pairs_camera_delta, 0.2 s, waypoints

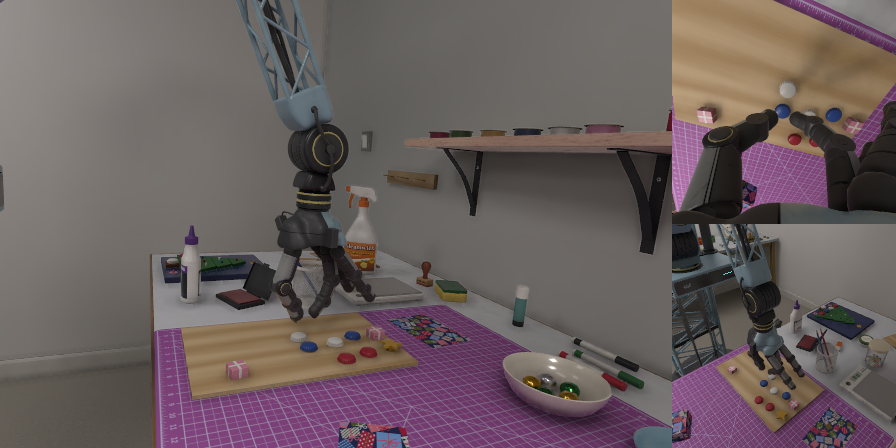R -53 147 748, -8 99 15, 77 -3 63, 15, tips 0 -20 176, 30 124 157, 0 18 178, -30 125 157. Camera 344, 7 -99 -15

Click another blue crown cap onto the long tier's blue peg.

position x=+7 y=+27 z=-7 rotation rx=+0.0 ry=+0.1 rz=-0.4 grip=+1 thumb thumb_x=+0 thumb_y=+0 thumb_z=+0 index index_x=+0 index_y=+0 index_z=+0 ring ring_x=+0 ring_y=+0 ring_z=+0
